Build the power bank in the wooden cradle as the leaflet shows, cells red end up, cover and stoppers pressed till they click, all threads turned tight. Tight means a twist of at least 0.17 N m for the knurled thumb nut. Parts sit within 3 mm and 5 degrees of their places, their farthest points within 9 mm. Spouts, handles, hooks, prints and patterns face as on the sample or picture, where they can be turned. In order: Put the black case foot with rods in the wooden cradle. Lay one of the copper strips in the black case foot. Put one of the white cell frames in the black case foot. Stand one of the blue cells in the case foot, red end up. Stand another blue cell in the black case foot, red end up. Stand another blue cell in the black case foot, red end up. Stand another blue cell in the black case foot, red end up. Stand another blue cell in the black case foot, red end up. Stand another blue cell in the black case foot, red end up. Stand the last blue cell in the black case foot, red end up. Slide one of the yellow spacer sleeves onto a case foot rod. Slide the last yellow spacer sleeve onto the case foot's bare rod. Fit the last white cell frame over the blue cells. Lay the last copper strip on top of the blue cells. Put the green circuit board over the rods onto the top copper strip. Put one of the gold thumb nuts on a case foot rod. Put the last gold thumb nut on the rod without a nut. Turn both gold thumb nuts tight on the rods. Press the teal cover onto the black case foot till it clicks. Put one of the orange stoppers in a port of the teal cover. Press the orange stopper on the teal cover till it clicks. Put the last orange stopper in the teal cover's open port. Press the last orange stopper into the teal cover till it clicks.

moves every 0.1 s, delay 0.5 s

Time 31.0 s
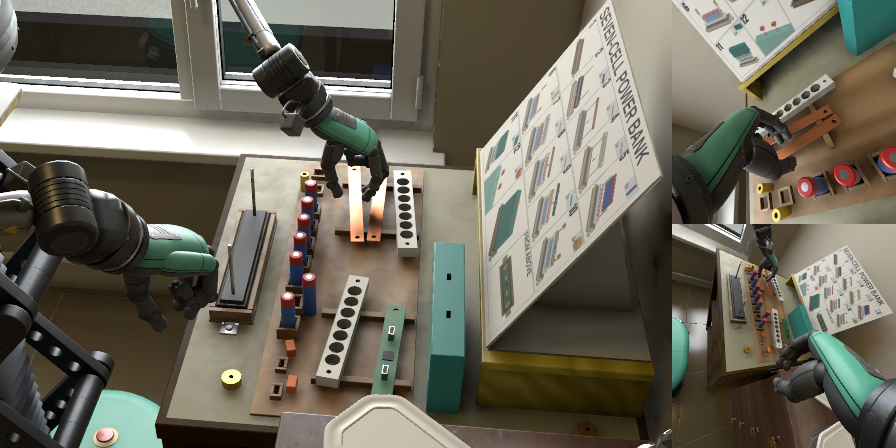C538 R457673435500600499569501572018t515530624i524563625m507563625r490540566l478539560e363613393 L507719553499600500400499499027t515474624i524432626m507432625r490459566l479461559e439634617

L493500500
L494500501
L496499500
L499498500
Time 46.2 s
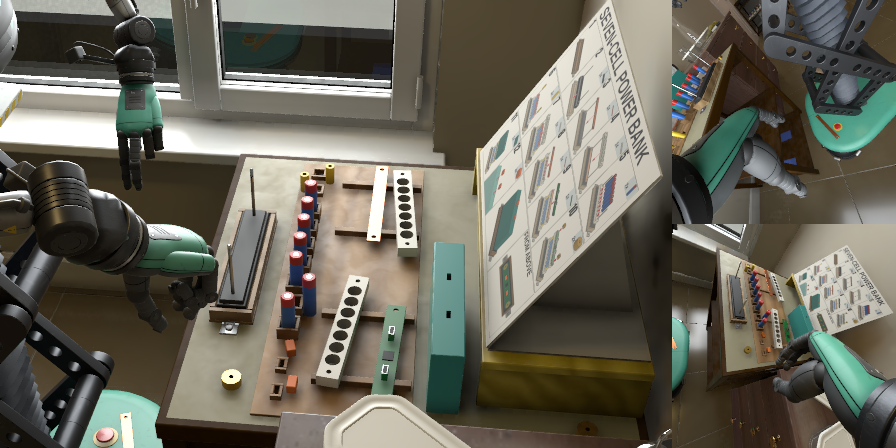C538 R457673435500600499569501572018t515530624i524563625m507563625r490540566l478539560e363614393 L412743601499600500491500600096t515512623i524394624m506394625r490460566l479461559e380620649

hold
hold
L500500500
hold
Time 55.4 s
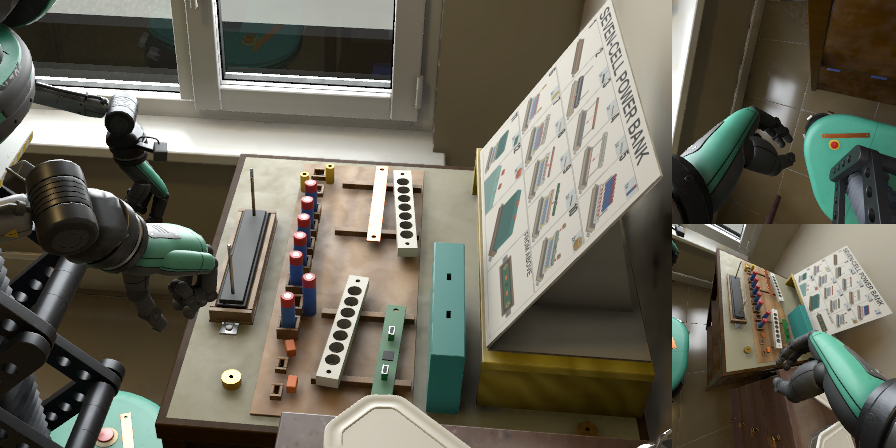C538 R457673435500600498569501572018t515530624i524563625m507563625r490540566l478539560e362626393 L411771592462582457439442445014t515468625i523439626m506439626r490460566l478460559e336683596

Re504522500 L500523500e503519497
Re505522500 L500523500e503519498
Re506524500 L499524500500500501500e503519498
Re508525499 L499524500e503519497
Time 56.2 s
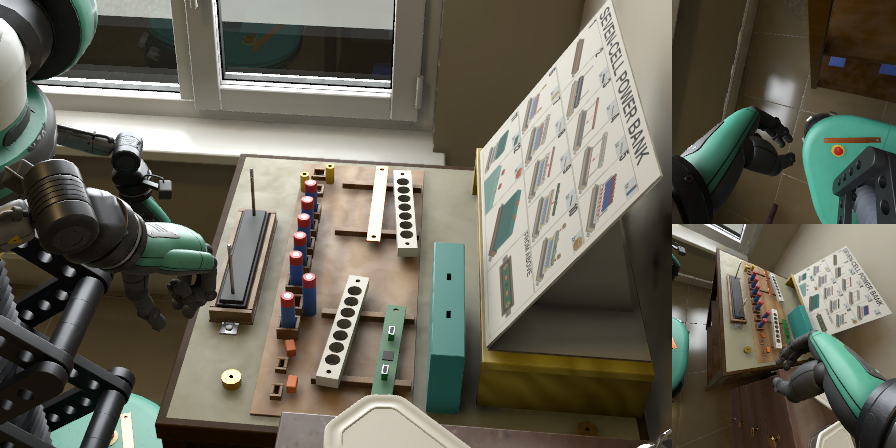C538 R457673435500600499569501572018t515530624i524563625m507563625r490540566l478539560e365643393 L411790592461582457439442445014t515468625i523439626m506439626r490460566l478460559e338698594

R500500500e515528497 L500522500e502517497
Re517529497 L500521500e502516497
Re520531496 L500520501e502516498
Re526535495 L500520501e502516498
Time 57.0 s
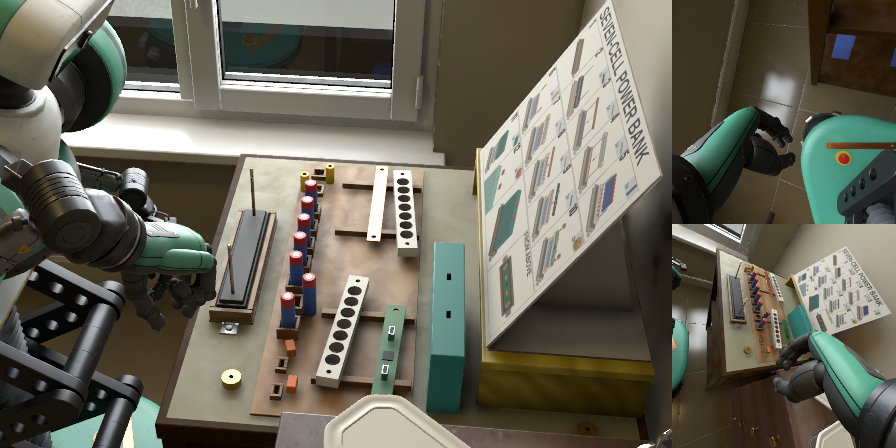C538 R457672435500600498570501572018t515530624i524563625m507563625r490540566l478539560e374665392 L411809592461581457440442445014t515468625i523439626m506439626r490460566l478460559e340713592

Re548533501 L500515500e502512497
Re539523502 L500514500e502509498
Re529515503 L500513500e502509499
R500501500e523512503 L500512500500500499500e502508498
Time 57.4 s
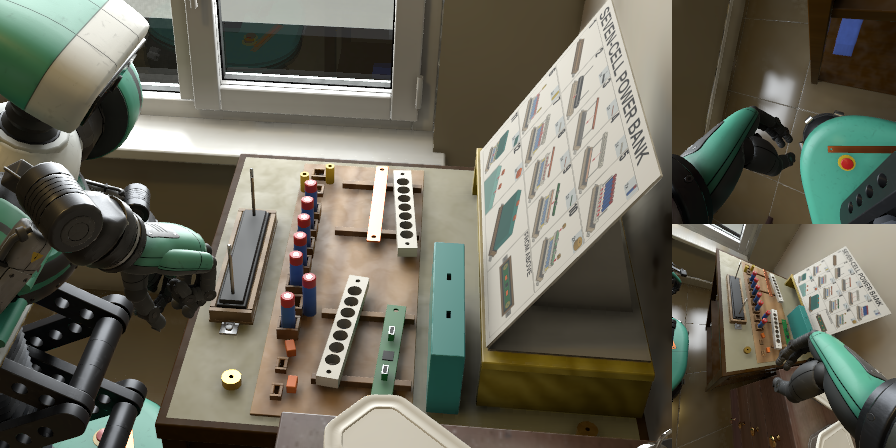C538 R457672435500600499569501572018t515530624i524563625m507563625r490540566l478539560e388680390 L411817592461581457440442445014t515468625i523439626m506439626r490460566l478460559e341720591

Re517508502 L500511500e502507498
Re510506500 L499510500e501507499
L500507500
R500500501e502501500 L501504500e501504499
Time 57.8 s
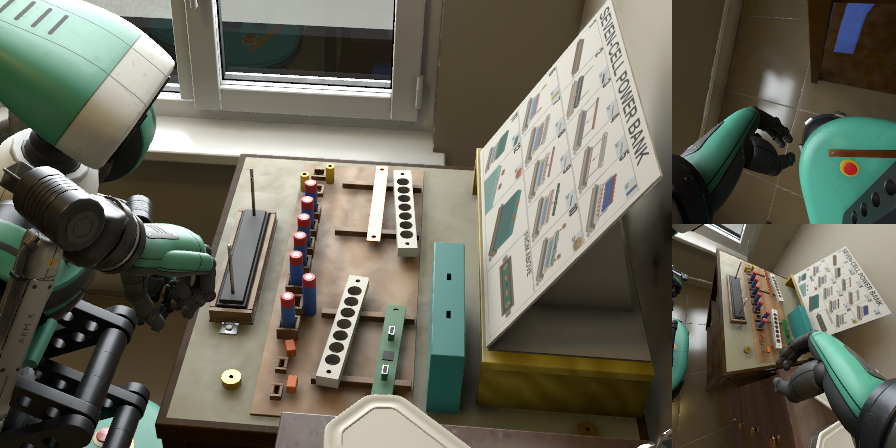C538 R457673435500600498570501572018t515530624i524563625m507563625r490540566l478539560e410696391 L411824592461581457440442445014t515468625i523439626m506439626r490460566l478460559e343726590

R499500501e499500499 L500504500e501503499
Le501503499
Re501502500
hold
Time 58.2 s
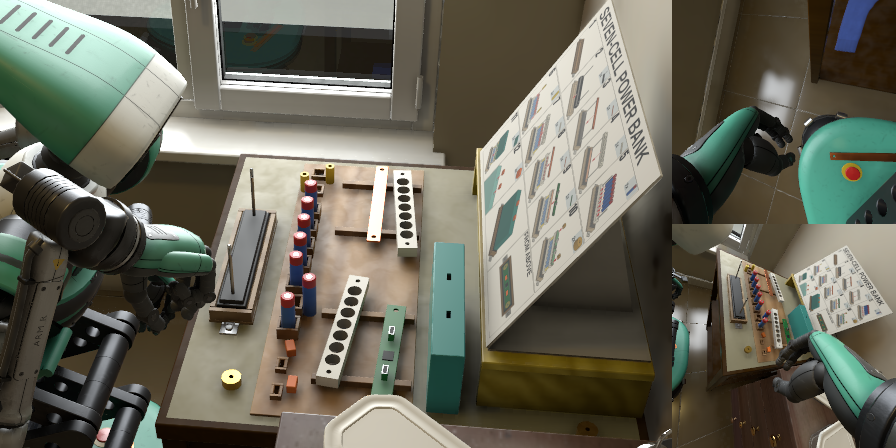C538 R457673435500600498570501572018t515530624i524563625m507563625r490540566l478539560e414698391 L411828592461582457439442445014t515468625i523439626m506439626r490460566l478460559e343728589

hold
hold
L497507492497500499500e502498508
L493515484494500498500e502495514
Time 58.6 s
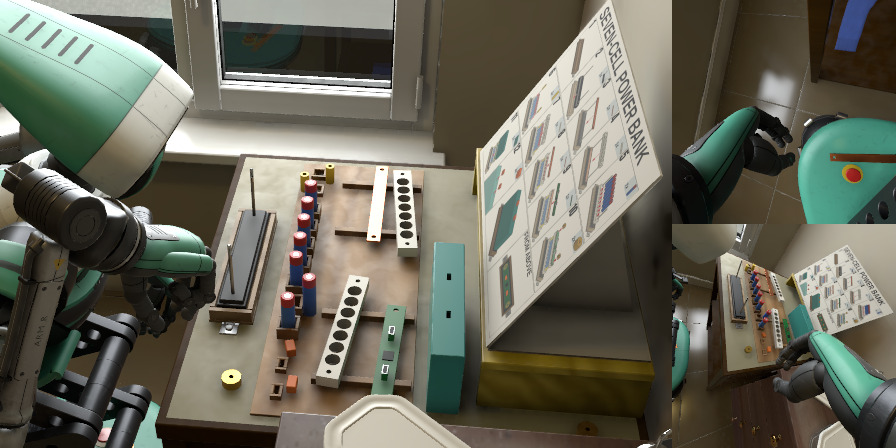C538 R457673435500600498570501572018t515530624i524563625m507563625r490540566l478539560e414698391 L411829592462582457439443445014t515468625i523439626m506439626r490460566l478460559e344729589

Re499500500 L489521478492500497500e505494521
L489522475491500497500e506495524
L488522474491500497500e507502516
L488523474491500497500e506508507
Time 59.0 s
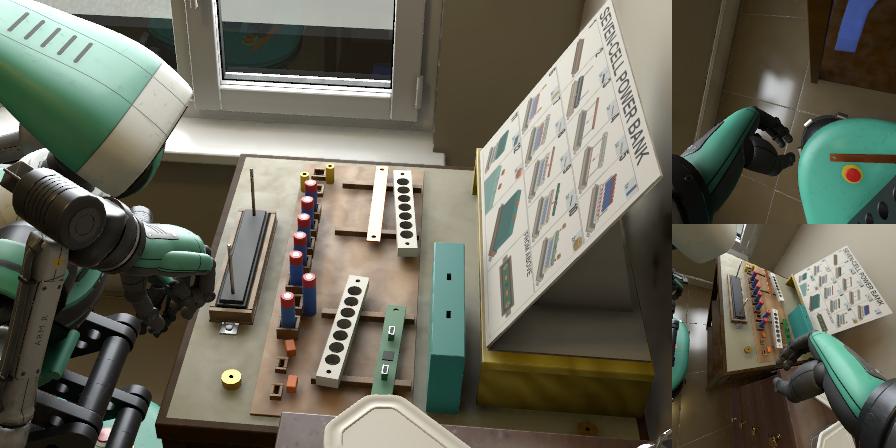C538 R457673435500600498570501572018t515530624i524563625m507563625r490540566l478539560e415698391 L411829592462582457439443445014t515468625i523439626m506439626r490460566l478460559e344729589

L488523475490500497500
L489522476490500497500
L491519479494500498500e507510506
L493516483
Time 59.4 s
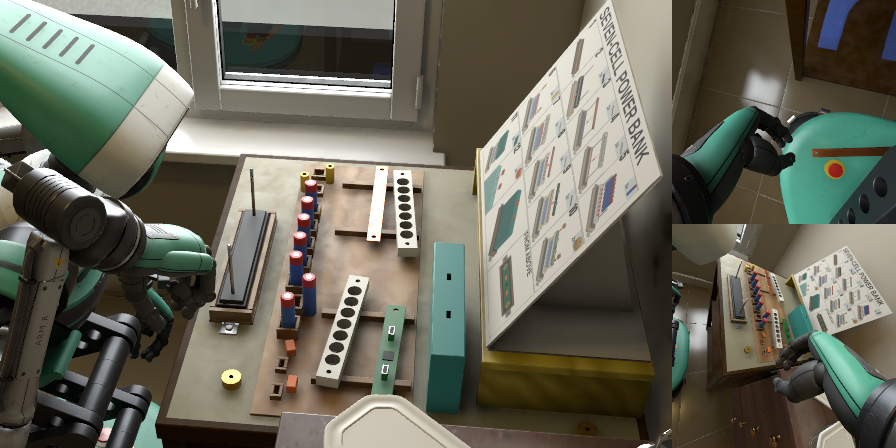C538 R457673435500600498570501572018t515530624i524563625m507563625r490540566l478539560e415698391 L407838582465577447437439453014t515468625i523439626m506439626r490460566l478460559e346727597

L494513487
L495511489
L495510492
L496509492
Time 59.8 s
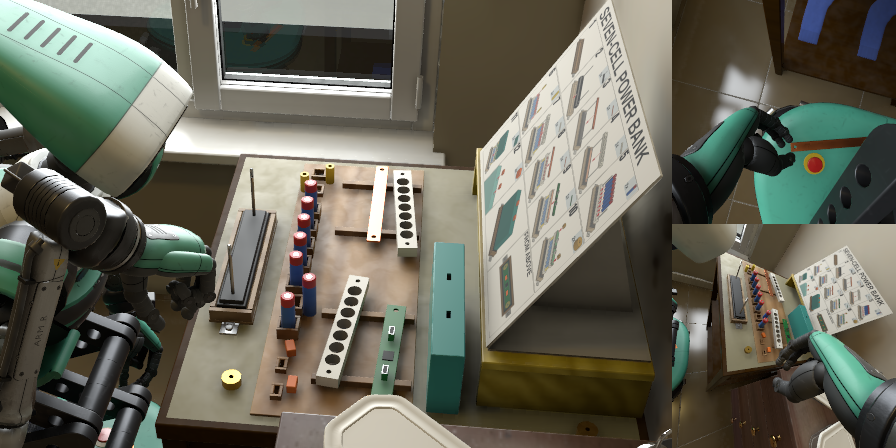C538 R457673435500600498570501572018t515530624i524563625m507563625r490540566l478539560e414698391 L402847571468571437434436461014t515468625i523439626m506439626r490460566l478460559e348731600

L498505495
hold
hold
hold
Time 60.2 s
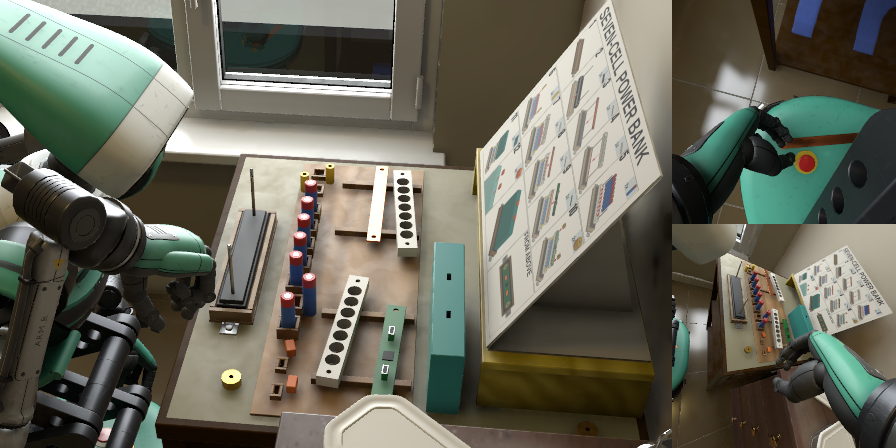C538 R457673435500600498570501572018t515530624i524563625m507563625r490540566l478539560e415698391 L400852565468571437434436461014t515468625i523439626m506439626r490460566l478460559e349735598

hold
L499500501
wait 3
L499501500
L498502499
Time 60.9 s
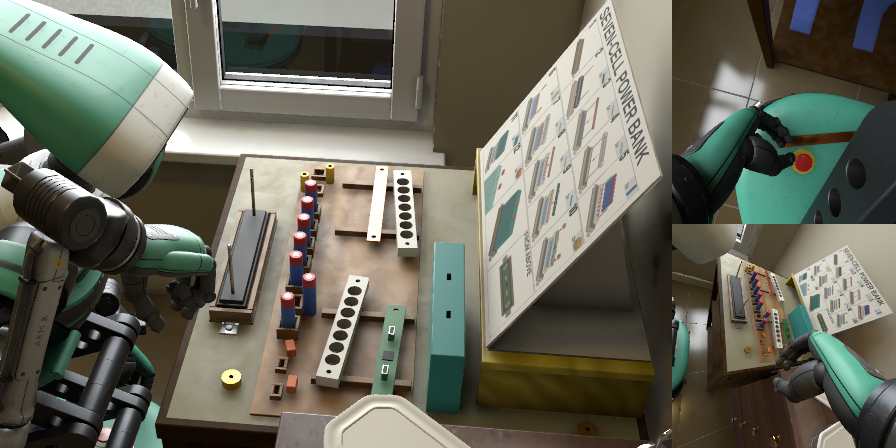C538 R457673435500600498570501572018t515530624i524563625m507563625r490540566l478539560e415698391 L400854564468571437434436461014t515468625i523439626m506439626r490460566l478460559e349736596

L497502498
L497502498
hold
hold
hold
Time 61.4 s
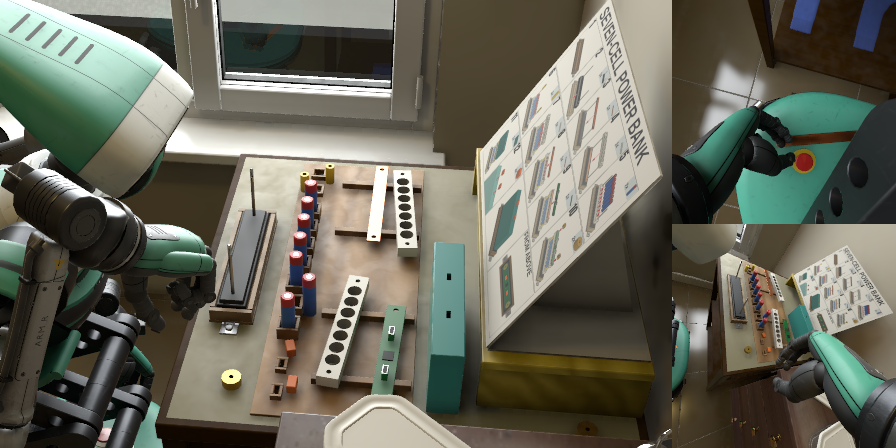C538 R457673435500600498570501572018t515530624i524563625m507563625r490540566l478539560e415698391 L399855564468571437434436461014t515468625i523439626m506439626r490460566l478460559e349736596

hold
hold
L501500499
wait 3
Lm499498500
hold
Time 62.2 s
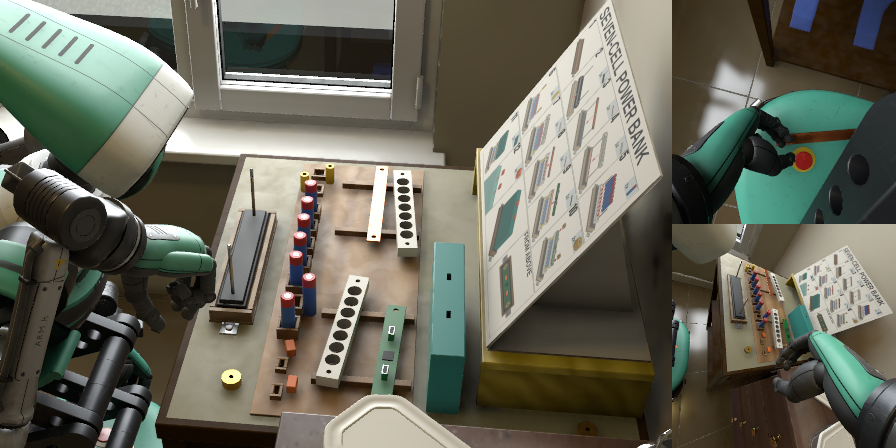C538 R457673435500600498570501572018t515530624i524563625m507563625r490540566l478539560e415698391 L398855563468571437434436461014t515468625i523439626m506439626r490460566l478460559e349737596

hold
Lm499498500
Lm499498500
hold
Lm499498500
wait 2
L499497500m499498500
L499495500500501499500
L498496500499503494500m500498500
L496498500499506490500m500498500
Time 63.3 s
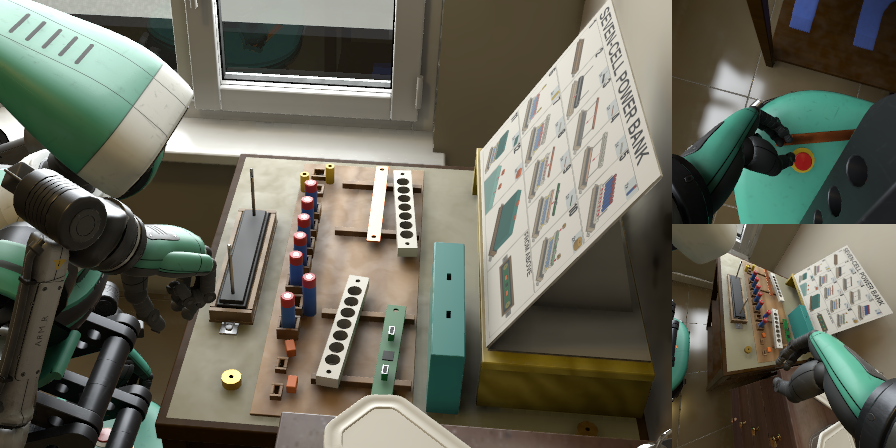C538 R457673435500600498570501572018t515530624i524563625m507563625r490540566l478539560e415698391 L399855563468571437434436461015t515468625i523439626m504436625r490460566l478460559e349737595

L495500500499508488500
L495500500499508487500
L494500500499508487500
L494499500499507487500
L495499500499507487500
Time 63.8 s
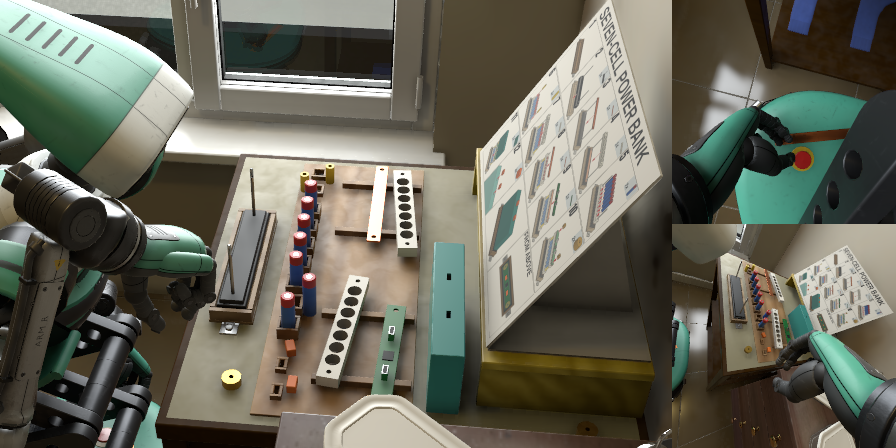C538 R457673435500600498570501572018t515530624i524563625m507563625r490540566l478539560e415698391 L398854563470572437431438463016t515468625i523439626m503434625r490460566l478460559e349735597

L496500501499506489500
L497502501500504494500
L499503500
L500503499
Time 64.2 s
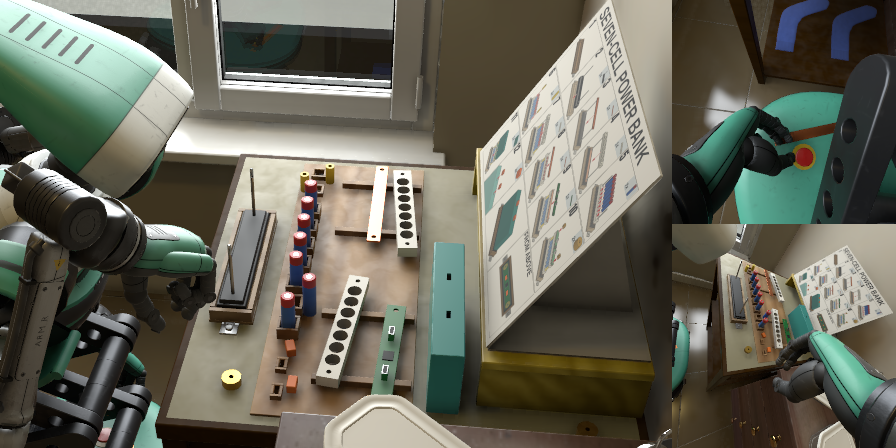C538 R457673435500600498570501572018t515530624i524563625m507563625r490540566l478539560e415698391 L396854563476576440417452473017t515468625i523439626m503432625r490460566l478460559e353733608

hold
L500501500
hold
hold
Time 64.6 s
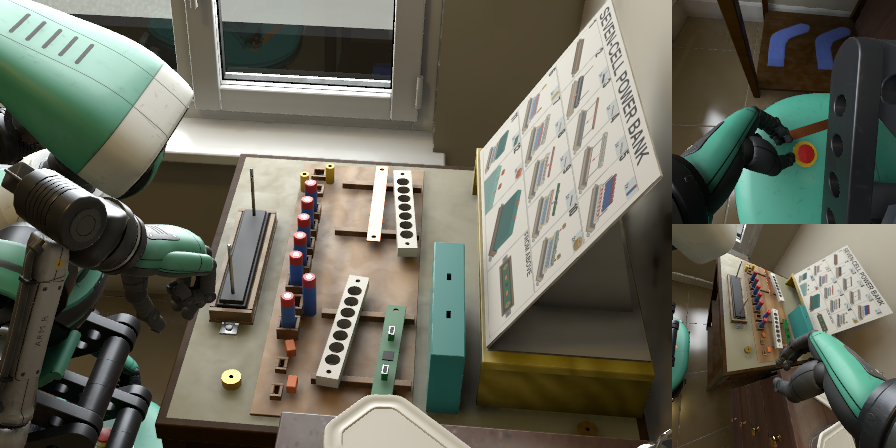C538 R457673435500600498570501572018t515530624i524563625m507563625r490540566l478539560e415698391 L395854563482579441409465480017t515468625i523439626m503432625r490460566l478460559e359733616

L500500500
hold
hold
hold
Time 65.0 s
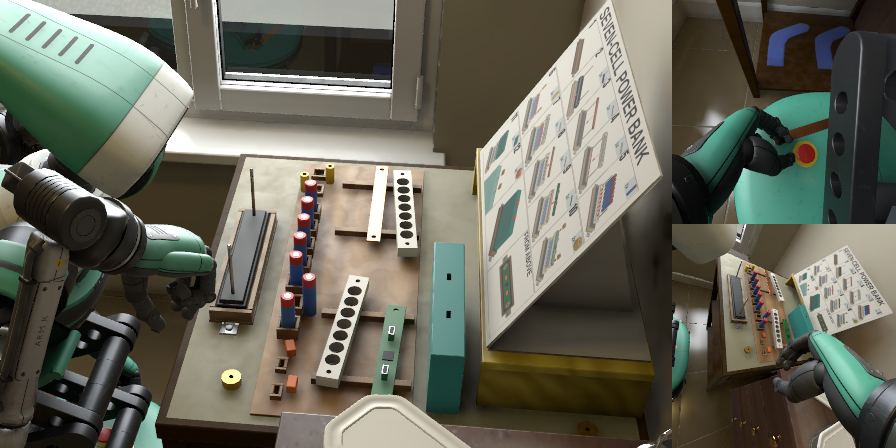C538 R457673435500600498570501572018t515530624i524563625m507563625r490540566l478539560e415698391 L395855563482579441409465480017t515468625i523439626m503432625r490460566l478460559e360734615

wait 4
Lm501498500
hold
hold
Lm500498500
Lm500498500
Lm500498500
Lm500497500
hold
Lm500497500
Lm500497500
hold
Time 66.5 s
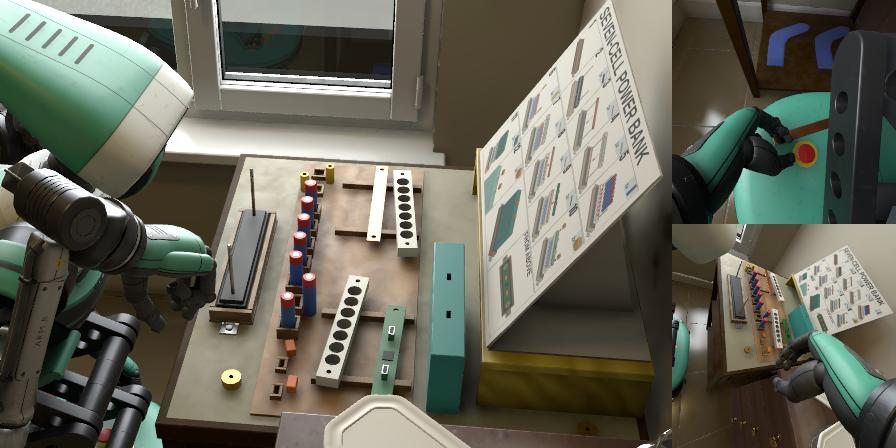C538 R457673435500600498570501572018t515530624i524563625m507563625r490540566l478539560e415698391 L395855563482579441409465480019t515468625i523439626m504429625r490460566l478460559e360734615

Lm499497500
Lm500497500
Lm500496501
Lm501496501
Lm501496501
Lm501496501
Lm501496501
Lm500496501
Lm499496501
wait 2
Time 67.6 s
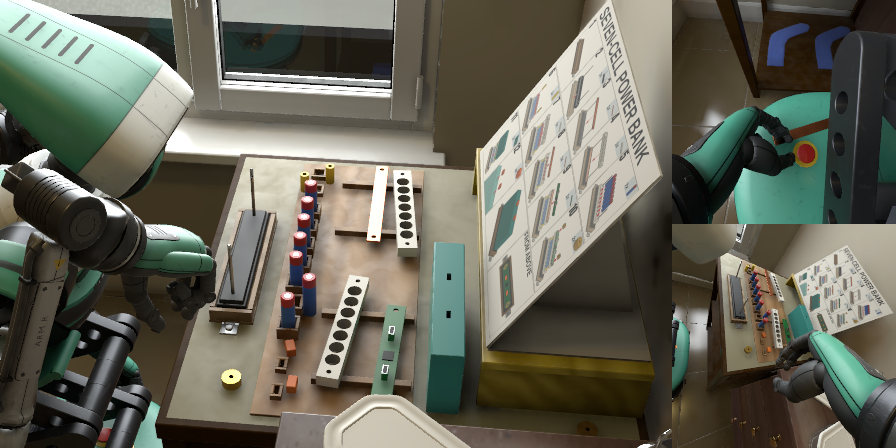C538 R457673435500600498570501572018t515530624i524563625m507563625r490540566l478539560e415698391 L395855563482579441409465480022t515468625i523439626m505423625r490460566l478460559e359734615

Lm498496501
L500501501m498497500
L502501503
L504501506500500500500
L506501508m500496501
L507500509
L508500510m501496501
L509501510m501496501
L509500510m500497500
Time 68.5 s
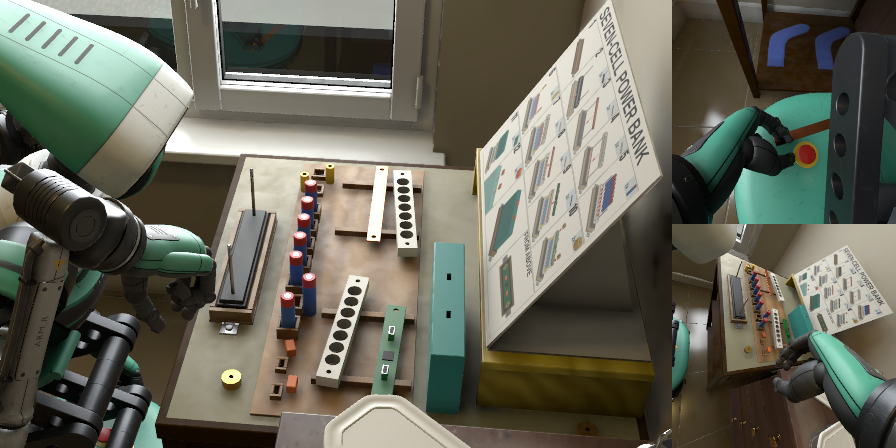C538 R457673435500600498570501572018t515530624i524563625m507563625r490540566l478539560e415698391 L395855564482579441408465480021t515468625i523439626m504424625r490460566l478460559e360734616

L500500500m500497500
Lm499497500
Lm499497500
Lm499497500
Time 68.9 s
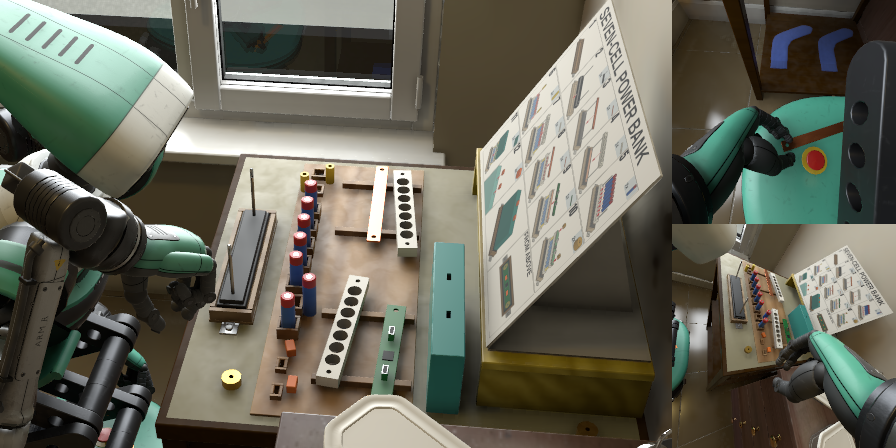C538 R457673435500600498570501572018t515530624i524563625m507563625r490540566l478539560e415698391 L398855568482579441408465480023t515468625i523439626m504420625r490460566l478460559e362734619

hold
Li500499500m499501501
Li499498500m499502501
hold
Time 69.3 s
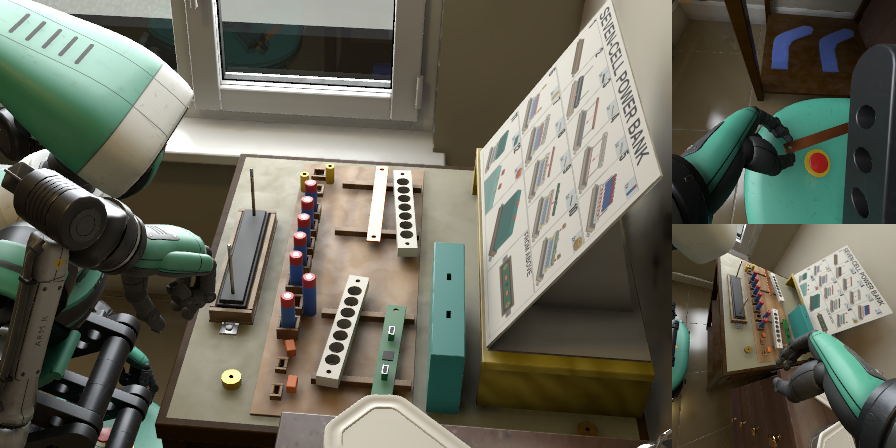C538 R457673435500600498570501572018t515530624i524563625m507563625r490540566l478539560e415698391 L399855568482579441408465480024t515468625i523439626m505418625r490460566l478460559e363734620

Li499498500m499504499
Li499498500m499504499
Li499498500m499504499
Li499498500m500504499
Li499498500m500504499
Li499498500m500504499
Lm500504499
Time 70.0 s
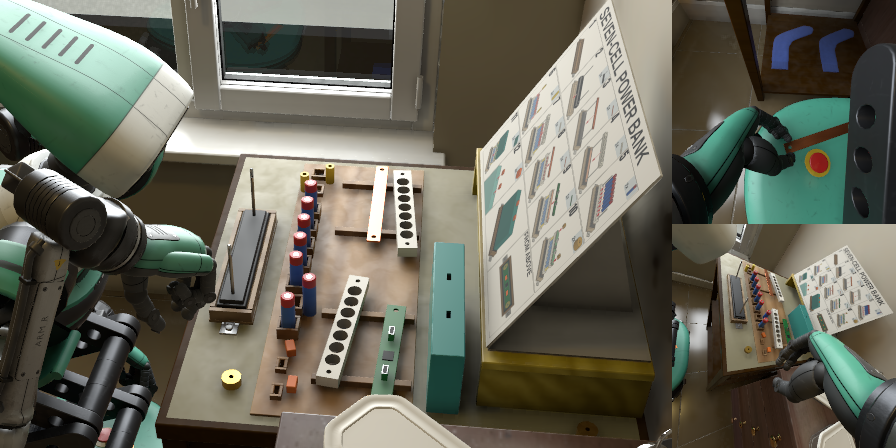C538 R457673435500600498570501572018t515530624i524563625m507563625r490540566l478539560e415698391 L399856568482579441408465480024t515468625i522437626m504421625r490460566l478460559e363734620

Li500498500m500504499
Li500498500m500504499
Lm501504499
Li500498500m501504499
Li500498500m500504499
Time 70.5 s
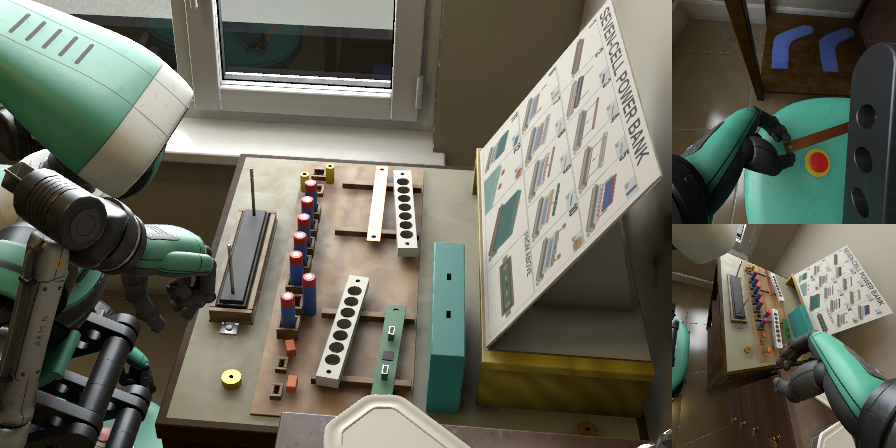C538 R457673435500600498570501572018t515530624i524563625m507563625r490540566l478539560e415698391 L399856568482579441408465480022t515468625i521434626m503427624r490460566l478460559e363734620

Lm500504499
Li500498500m500504499
Li500498500m500504499
Lm500504499
Lm500504498
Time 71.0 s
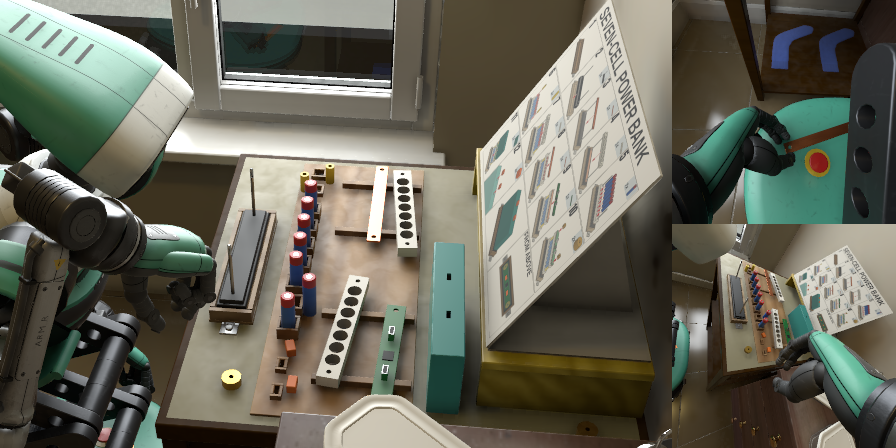C538 R457673435500600498570501572018t515530624i524563625m507563625r490540566l478539560e415698391 L399856568482579441408465480021t515468625i521431626m504432622r490460566l478460559e363734620

Lm500504498
Lm500504498
Lm500504498
Lm501504498
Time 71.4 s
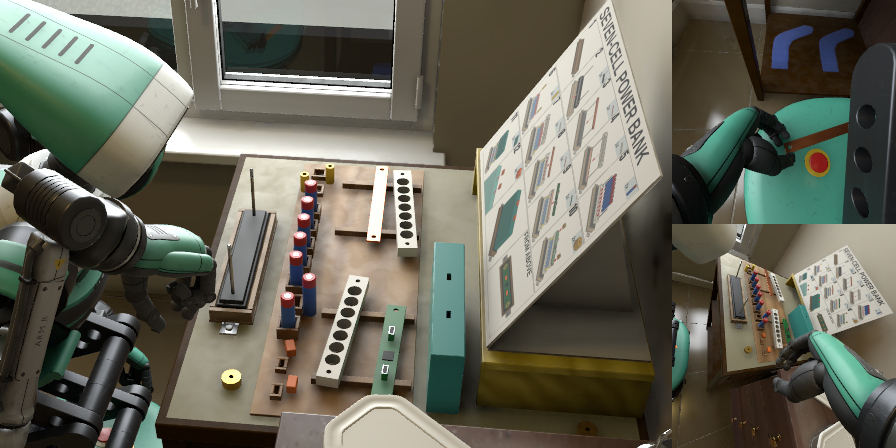C538 R457673435500600498570501572018t515530624i524563625m507563625r490540566l478539560e415698391 L399856568482579441408465480020t515468625i521429626m504437621r490460566l478460559e363734620

L499496500m501504498
L499491499m501504498
L498491499500499502500m500503498
L497495498500496506500m500503498
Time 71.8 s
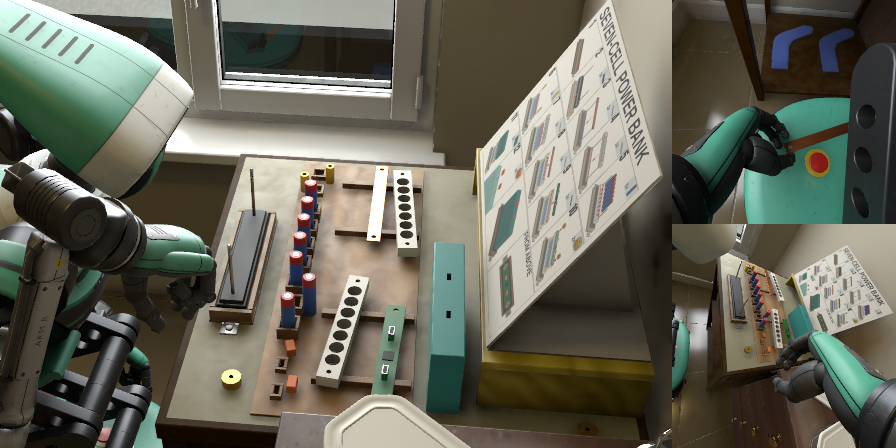C538 R457673435500600498570501572018t515530624i524563625m507563625r490540566l478539560e415698391 L399856568482579441408465480018t515468625i521428626m504442619r490460566l478460559e363734620

L496499497501494510500m500503499
L496500496501492513500m500503499
L495501496501492514500m500503499
L494501496501492514500m500503499
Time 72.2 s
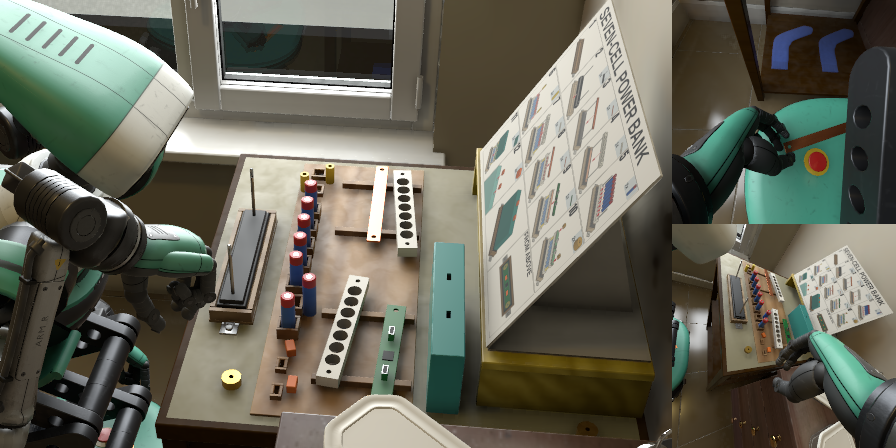C538 R457673435500600498570501572018t515530624i524563625m507563625r490540566l478539560e415698391 L398854568482579441409465480015t515468625i521428626m505447617r490460566l478460559e362732620

L493501496501492513500m500503499
L493500496501492512500m500503499
L496502497500494509500m500503498
L499504499m500503498
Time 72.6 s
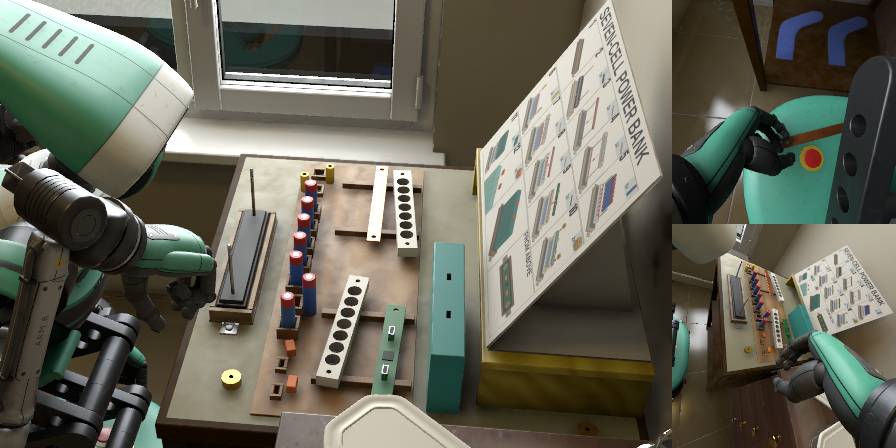C538 R457673435500600498570501572018t515530624i524563625m507563625r490540566l478539560e415698391 L397853567477577440416453473013t515468625i521428626m505451615r490460566l478460559e355731612

L500505500500500501500m500503498
L500504500
Lm500503499
L500501500m500502499
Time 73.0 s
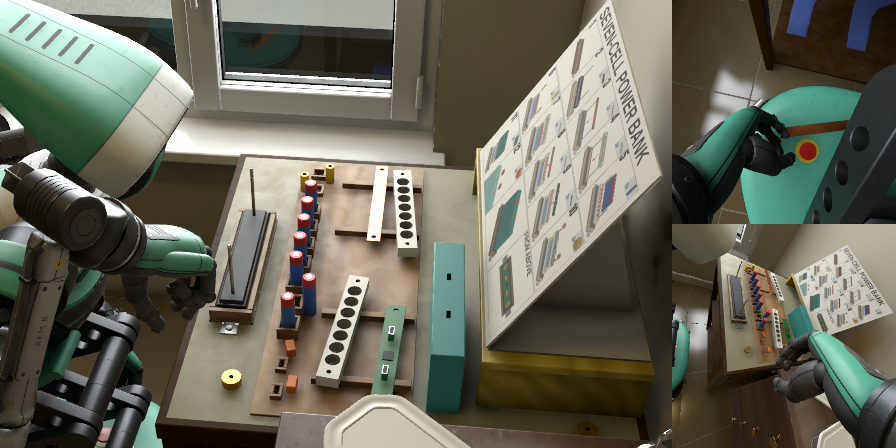C538 R457673435500600498570501572018t515530624i524563625m507563625r490540566l478539560e415698391 L394853565470572438430439463011t515468625i521428626m505454613r490460566l478460559e348732599

Lm500501499
hold
hold
Li500497500
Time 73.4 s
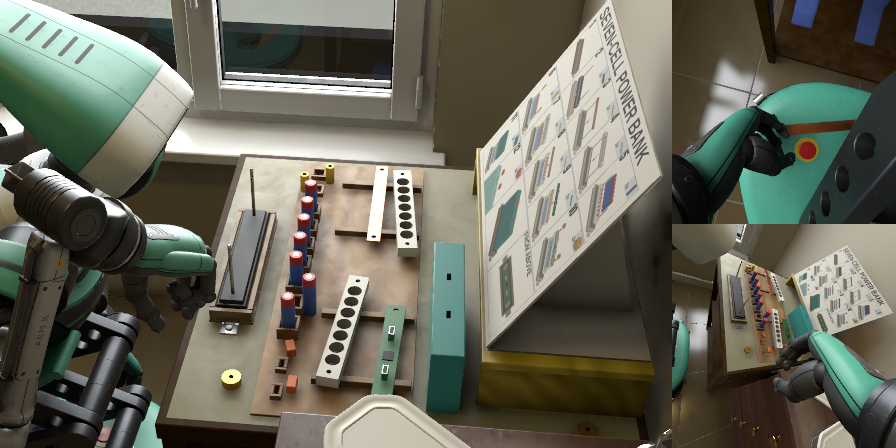C538 R457673435500600498570501572018t515530624i524563625m507563625r490540566l478539560e415698391 L394855565468571437433436462010t515468625i521428626m505458611r490460566l478460559e348734597

hold
Li500497500
Li500497500
Li500497500
Li500497500
Li499496500
Li499496500
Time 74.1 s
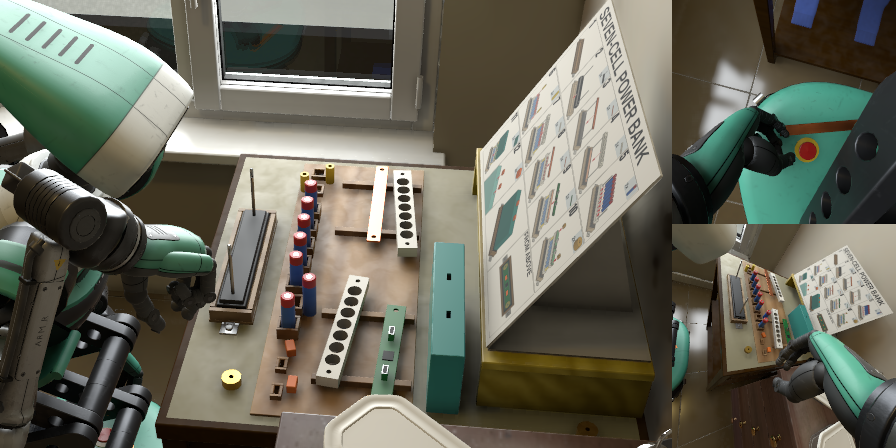C538 R457673435500600498570501572018t515530624i524563625m507563625r490540566l478539560e415698391 L394855565468571437433436462010t515468625i521425626m505460610r490460566l478460559e349734597

Li499496500
Li500496500
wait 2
L501501500i501496501
L503501501
L505500501
L505500501
Li500496500
hold
Li499498500
hold
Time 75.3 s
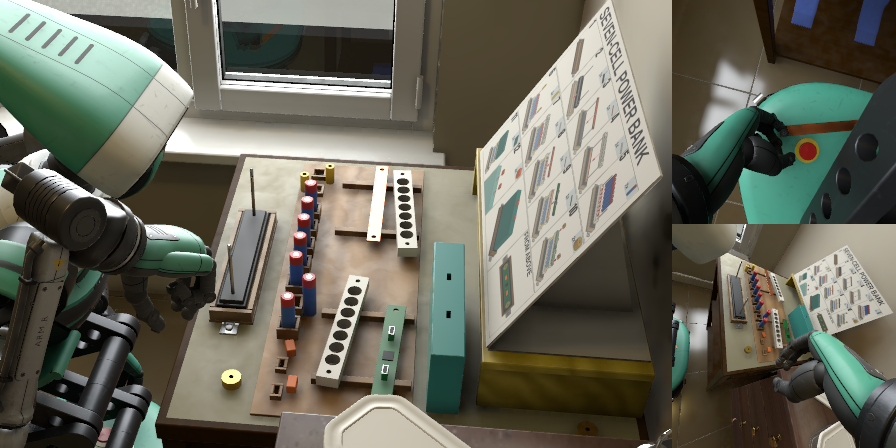C538 R457673435500600498570501572018t515530624i524563625m507563625r490540566l478539560e415698391 L394855565468571437433436462010t515468625i521424626m505460610r490460566l478460559e349734597

Li499497500
L500500501
hold
Li500497500
Li501496500
hold
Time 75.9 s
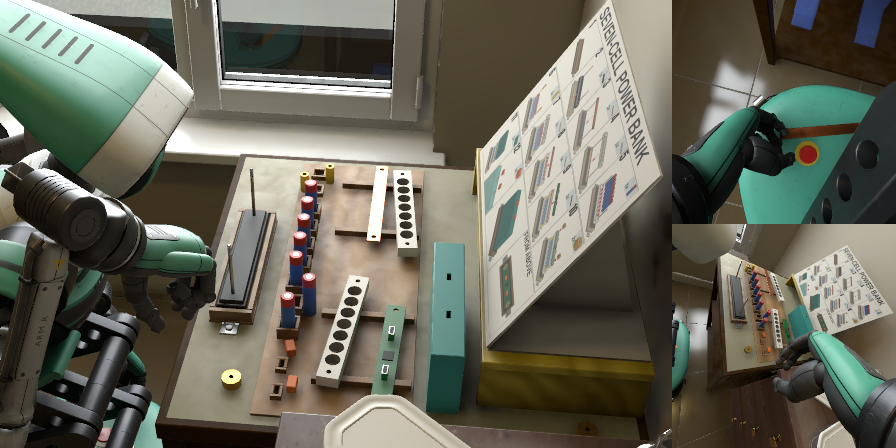C538 R457673435500600498570501572018t515530624i524563625m507563625r490540566l478539560e415698391 L395855565468571437433436462011t515468625i520423626m505460610r490460566l478460559e349735597

hold
L500500501i501496501
L501500503
L500500505i501496500
L500501506i499496500
L499501506i499497500
L500500506i499495500
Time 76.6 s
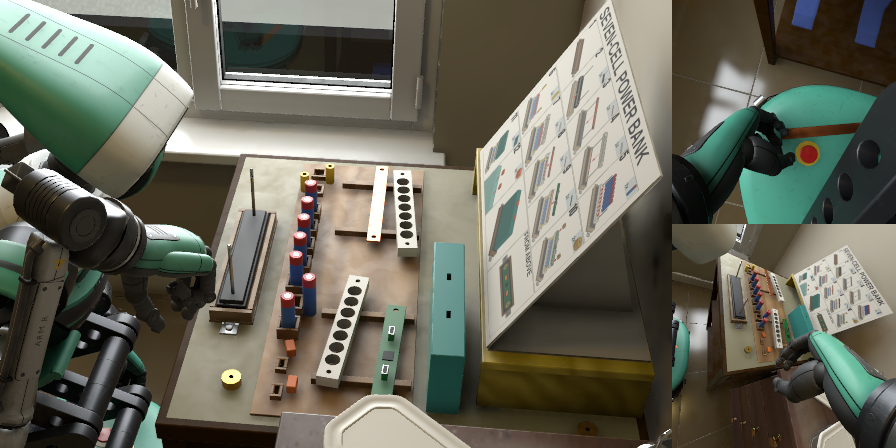C538 R457673435500600498570501572018t515530624i524563625m507563625r490540566l478539560e415698391 L395855565468571437433436462011t515468625i521423625m505460610r490460566l478460559e349735597

L499500506i499496500
L499500504i499496500
L499500502i499496500
L500500501i499496500
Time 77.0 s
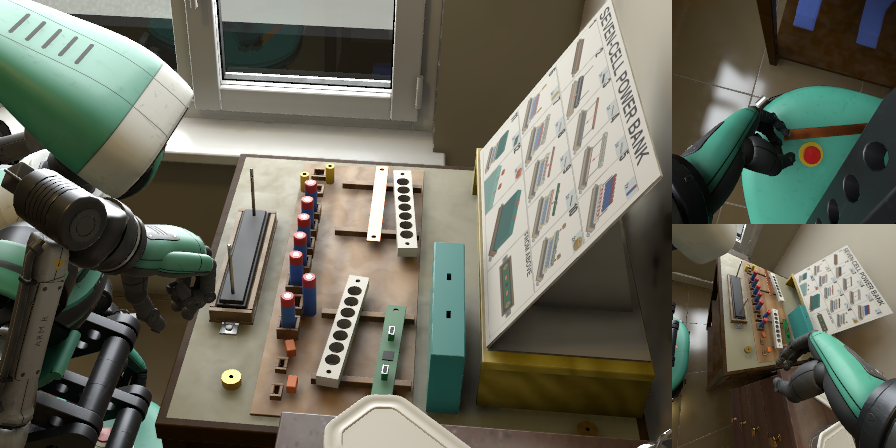C538 R457673435500600498570501572018t515530624i524563625m507563625r490540566l478539560e415698391 L395855567469571437433436462011t515468625i522424626m505460610r490460566l478460559e350734599

Li500496500
hold
Li501504500
hold
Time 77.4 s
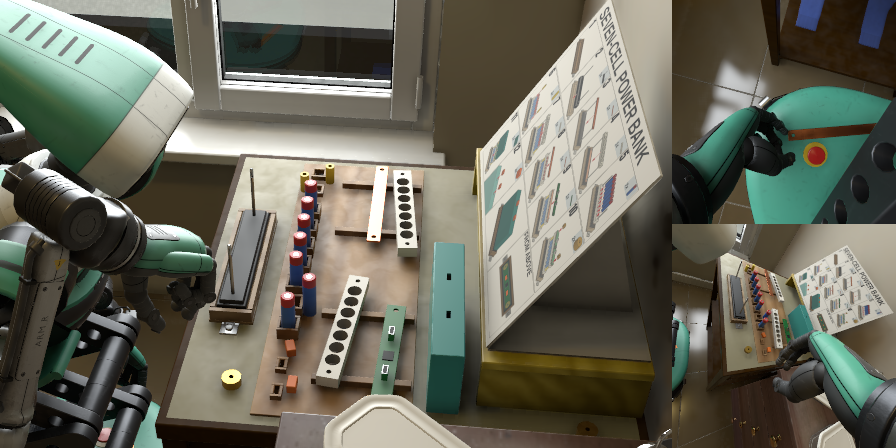C538 R457673435500600498570501572018t515530624i524563625m507563625r490540566l478539560e415698391 L395855569469571437433436462013t515468625i520420626m505460610r490460566l478460559e350734601

hold
Li500504500
Li500503500
Li500503500
Li500502500
hold
Li500501500
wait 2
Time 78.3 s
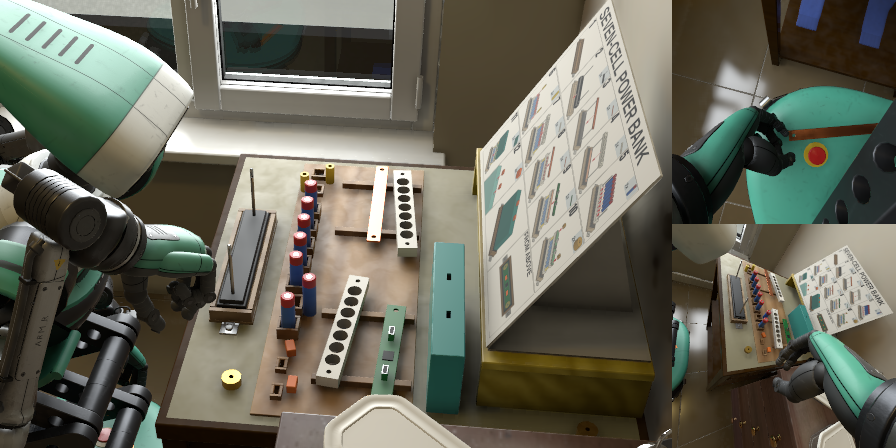C538 R457673435500600498570501572018t515530624i524563625m507563625r490540566l478539560e415698391 L395855569468571437433436462010t515468625i521426626m505460610r490460566l478460559e350734601

L499494500
L499489499500501500500
L498490498498507499500
L497495496495512497500
L497499497494515497500
L497500497494516497500
L497501496495516497500
